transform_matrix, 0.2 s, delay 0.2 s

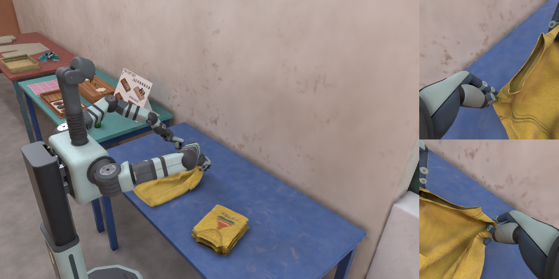R 626 -58 87, -1 34 -94, 100 1 -1, 0, tips 17 58 94, 17 71 108, 4 31 101, -11 56 102. L 633 129 88, -2 -25 -97, -100 0 2, 0, tips 12 -36 104, 19 -42 105, 3 -40 106, -10 -38 102. Base. Camera -313 -1222 1151, 56 65 -51, 76 -64 2
right matrix: -0.005 1.000 -0.011 0.626 0.940 0.008 0.341 -0.058 0.341 -0.009 -0.940 0.087; gripper: 0.000; thumb: 0.017 0.058 0.094; index: 0.017 0.071 0.108; middle: 0.004 0.031 0.101; ring: -0.011 0.056 0.102
left matrix: 0.003 -1.000 -0.019 0.633 -0.969 0.002 -0.248 0.129 0.248 0.019 -0.969 0.088; gripper: 0.000; thumb: 0.012 -0.036 0.104; index: 0.019 -0.042 0.105; middle: 0.003 -0.040 0.106; ring: -0.010 -0.038 0.102
base: 0.000 0.000 0.000

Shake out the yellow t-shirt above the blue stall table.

right matrix: -0.008 1.000 0.001 0.666 0.938 0.007 0.346 -0.058 0.346 0.004 -0.938 0.056; thumb: 0.018 0.072 0.083; index: 0.017 0.058 0.108; middle: 0.005 0.027 0.098; ring: -0.010 0.057 0.103
left matrix: 0.001 -1.000 -0.006 0.672 -0.969 0.001 -0.247 0.128 0.247 0.006 -0.969 0.055; thumb: 0.019 -0.075 0.077; index: 0.014 -0.015 0.089; middle: 0.005 -0.027 0.097; ring: -0.010 -0.038 0.103
